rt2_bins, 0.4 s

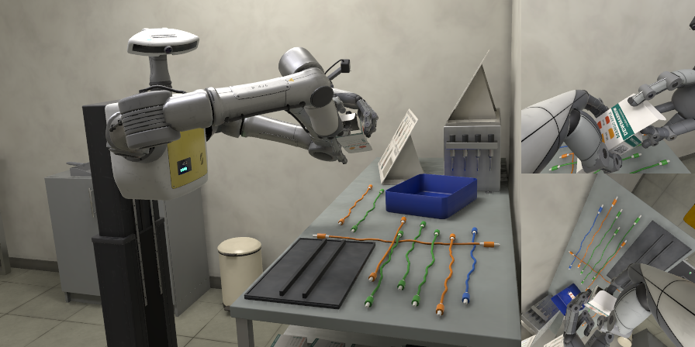R 615 -94 396, 5 99 -13, 13 -13 -98, 63, tips 15 28 134, 25 64 135, 5 150 123, -11 64 131. L 621 -38 352, 20 -47 -86, -98 -9 -18, 63, tips 12 -10 134, 27 -89 135, 8 -89 135, -11 -46 60. Base. Camera 945 -1412 563, -38 90 -21, 92 37 -7

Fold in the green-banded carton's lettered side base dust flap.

0 134 122 129 127 131 136 103 128 128 128 128 128 128 128 128 128 128 128 128 128 128 128 128 128 128 138 128 128 128 128 128 128 128 128 128 128 128 128 128 128 128
